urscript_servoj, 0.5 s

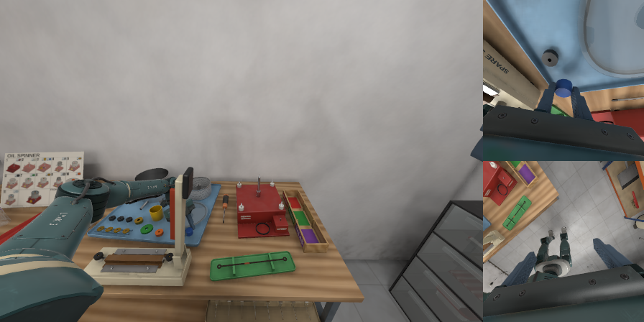R joints 157 35 -121 89 -39 105 -134, 369 -193 1387, 0 0 -100, 0 -100 0, 110. L joints 76 58 -106 52 -55 74 60, 469 454 892, -9 -39 -91, 97 -23 0, 31. Torso joints 488. Base. Head 25 25. Camera 113 39 1449, 82 38 -42, 42 -91 0
servoj([2.7387, 0.6049, -2.1079, 1.5584, -0.6760, 1.8322, -2.3326]) # right
rq_move(0) # right
servoj([1.3222, 1.0133, -1.8507, 0.9137, -0.9578, 1.2838, 1.0546]) # left
rq_move(184) # left
set_torso([0.488])
set_base([0.000, 0.000, 0.0000])
set_head([0.4355, 0.4377])

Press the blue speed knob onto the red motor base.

servoj([2.7388, 0.6056, -2.1080, 1.5593, -0.6762, 1.8317, -2.3325]) # right
servoj([1.6502, 1.0126, -1.8832, 1.1320, -1.0984, 1.6335, 0.8865]) # left
rq_move(255) # left
set_base([0.000, 0.000, -0.0001])
set_head([0.4327, 0.4377])
